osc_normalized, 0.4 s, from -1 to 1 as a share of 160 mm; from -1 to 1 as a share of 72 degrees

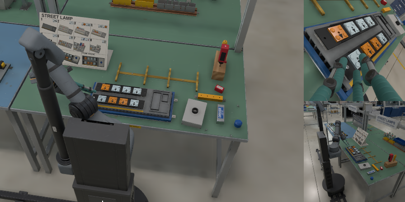R 378 176 94, 27 -78 -57, 8 -57 82, 30. Base. Camera -784 -263 1453, 65 6 -76, 14 -99 3

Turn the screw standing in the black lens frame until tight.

[0.003, -0.046, 0.019, 0.435, 0.087, -0.089, 0.54, 0.000, 0.000, 0.000]
